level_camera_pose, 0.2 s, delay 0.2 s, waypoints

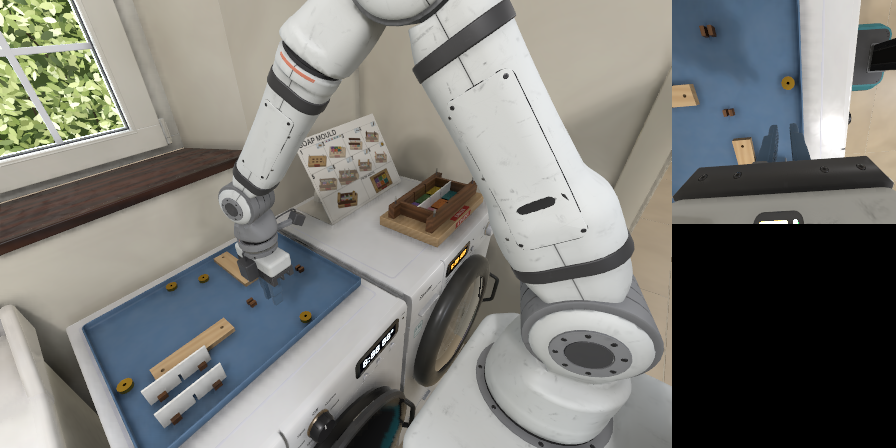R -160 450 443, 1 100 0, 74 -1 -68, 16. Base. Camera 1424, -4 54 84, 100 7 0
R460613361501600500574499432016 B500500500

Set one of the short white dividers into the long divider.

R441613341500600499574500433016
